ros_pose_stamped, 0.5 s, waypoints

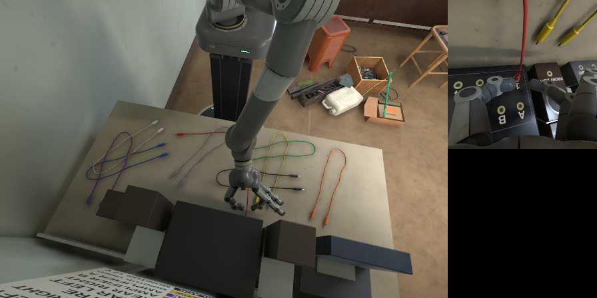R 668 215 69, 65 27 -71, -17 96 21, 23, tips 0 -24 158, 30 121 161, 0 22 160, -30 122 160. Base. Camera 817 158 863, -42 -10 -90, -22 98 0
pose: {position: {x: 0.6681, y: 0.2148, z: 0.0688}, orientation: {x: -0.043, y: 0.923, z: 0.129, w: 0.361}}
gripper: {position: 0.0228}
thumb: {thumb_x: 0.0000, thumb_y: -0.0240, thumb_z: 0.1579}
index: {index_x: 0.0303, index_y: 0.1208, index_z: 0.1605}
middle: {middle_x: 0.0000, middle_y: 0.0221, middle_z: 0.1601}
ring: {ring_x: -0.0303, ring_y: 0.1216, ring_z: 0.1598}
base: {forward: 0.0000, left: 0.0000, turn_left: 0.000}

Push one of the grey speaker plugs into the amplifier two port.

pose: {position: {x: 0.6010, y: 0.1485, z: 0.1288}, orientation: {x: 0.076, y: 0.929, z: 0.071, w: 0.356}}
gripper: {position: 0.0214}
thumb: {thumb_x: 0.0000, thumb_y: -0.0243, thumb_z: 0.1576}
index: {index_x: 0.0303, index_y: 0.1252, index_z: 0.1564}
middle: {middle_x: 0.0000, middle_y: 0.0222, middle_z: 0.1598}
ring: {ring_x: -0.0303, ring_y: 0.1250, ring_z: 0.1572}
base: {forward: 0.0004, left: 0.0000, turn_left: 0.000}
